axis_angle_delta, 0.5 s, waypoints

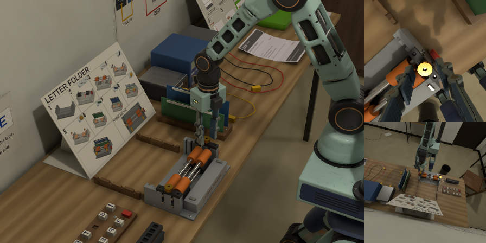R 445 -1 109, 0 -1 -100, -41 -91 1, 40. Base. Camera -127 1247 1150, 38 -72 -58, -88 -47 0

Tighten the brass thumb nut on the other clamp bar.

position: 0.0 0.0 0.0; rotation: -0.01 0.00 1.00 60.4
base: 0.0 0.0 0.0
